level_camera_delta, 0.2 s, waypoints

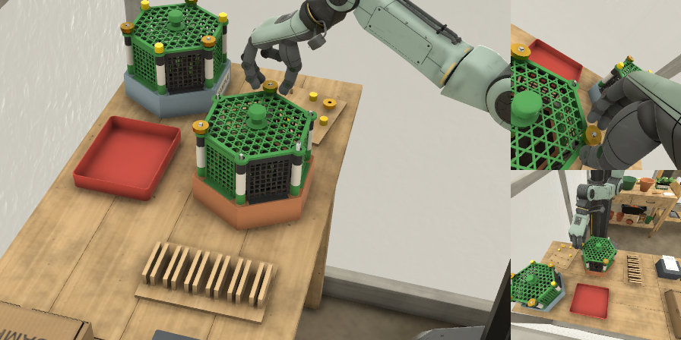R 53 850 1208, -2 100 2, -89 -2 45, 35, tips 19 29 149, 31 83 150, 8 84 150, -13 49 80. Camera 1038, 2 67 75, 100 -3 0

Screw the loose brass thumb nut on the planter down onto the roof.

R500500500499470500499t501500500i500500500m500500500r500500500
